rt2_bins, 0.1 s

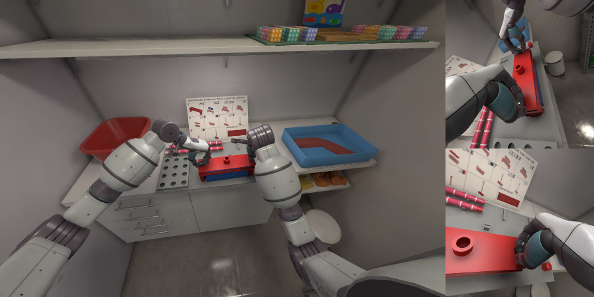R 642 -235 992, 0 0 -100, 92 -40 0, 19, tips 18 41 153, 30 80 154, 6 79 154. L 636 26 995, 0 0 -100, -34 94 0, 18, tips 22 -36 153, 29 -75 154, 5 -73 154. Base. Head -8 42. Camera 117 -11 1551, 73 -10 -67, -14 -99 0

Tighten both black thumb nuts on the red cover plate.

0 128 128 128 128 128 128 248 128 128 128 128 128 128 128 128 128 127 129 128 128 128 128 249 128 128 128 128 128 128 128 128 128 128 128 128 128 128
